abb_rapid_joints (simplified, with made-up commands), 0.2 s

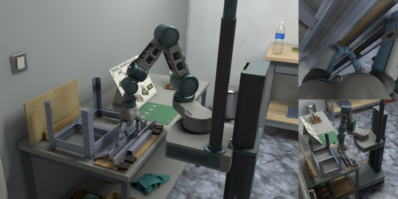R joints 46 -90 16 133 0 31 -136, 381 81 50, 0 0 -100, -100 -1 0, 0, tips 0 -8 157, 123 0 138, 0 9 157, -124 0 138. Torso joints 584. Base. Camera -262 1275 791, 38 -84 -38, -91 -42 1
MoveAbsJ [45.5,-90.0,15.8,133.0,0.2,31.1,-136.0], v10, fine, tool0;
g_MoveTo 0.0;
Set_thumb [0.0,-7.5,157.2];
Set_index [123.3,0.0,138.4];
Set_middle [0.0,8.6,157.4];
Set_ring [-124.3,0.0,137.6];
Set_torso [583.9];
Set_base [0.0,0.0,0.0];

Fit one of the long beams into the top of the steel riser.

MoveAbsJ [45.5,-90.0,14.8,132.9,0.2,32.1,-136.0], v30, fine, tool0;
Set_thumb [0.0,15.9,141.4];
Set_index [117.7,0.0,143.3];
Set_middle [0.0,-23.5,131.4];
Set_ring [-117.5,0.0,143.4];
